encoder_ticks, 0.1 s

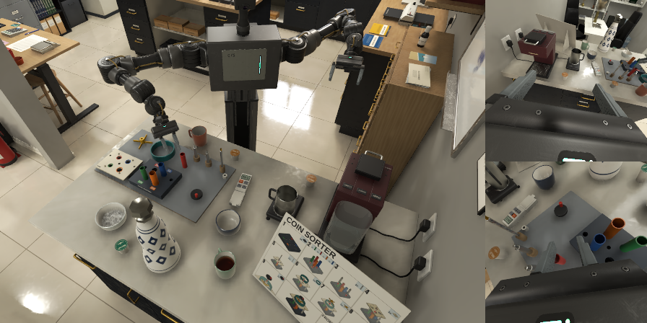R joints 88 78 -92 130 -43 -21 -74, 516 -348 154, 66 32 -68, 44 -90 1, 40. L joints 80 128 -61 144 -24 16 -79, 338 432 362, 84 -41 -36, -46 -88 -8, 110. Torso joints 804. Base. Camera 1453 -108 1090, -67 5 -74, 8 100 0
3052,2930,1000,3524,1560,1811,1207,40,2954,3505,1351,3684,1770,2230,1150,110,804,0,0,2048

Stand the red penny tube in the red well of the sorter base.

3022,2925,995,3534,1588,1869,1121,40,2953,3504,1353,3685,1769,2229,1152,110,803,0,0,2048
